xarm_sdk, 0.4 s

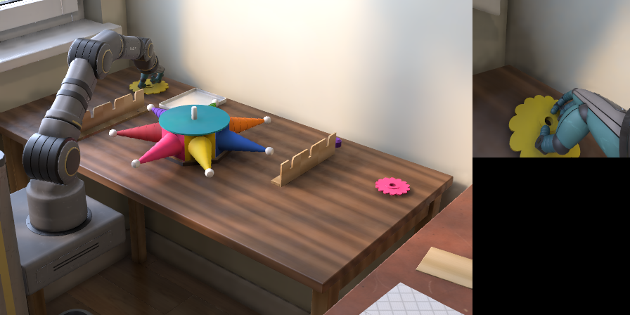R 630 298 7, 0 39 -92, 100 0 0, 15, tips 15 20 91, 14 57 92, 5 37 58. Base. Camera -764 -1234 844, 68 57 -46, 65 -76 1
arm.set_servo_cartesian([630.0, 297.7, 7.1, 179.8, -23.1, 90.1])
arm.set_gripper_position(156)
arm.move_thumb(14.9, 19.5, 90.6)
arm.move_index(14.5, 57.3, 91.7)
arm.move_middle(5.5, 36.5, 57.6)
base.move(0.0, 0.0, 0.0)

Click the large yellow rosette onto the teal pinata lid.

arm.set_servo_cartesian([629.7, 297.7, 16.8, 180.0, -23.0, 90.1])
arm.set_gripper_position(122)
arm.move_thumb(13.7, 20.8, 89.6)
arm.move_index(14.5, 54.3, 90.9)
arm.move_middle(5.5, 36.5, 55.9)
